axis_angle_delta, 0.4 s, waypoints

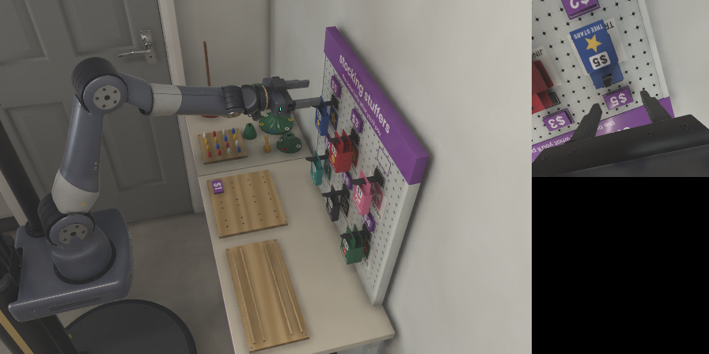R 730 143 418, 99 7 -11, -6 100 6, 69. Base. Camera 336 -869 1177, 18 68 -71, 97 -26 0

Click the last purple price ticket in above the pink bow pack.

position: -9.4 3.5 -8.4; rotation: 0.24 0.88 0.40 25.3
base: 0.0 0.0 0.0
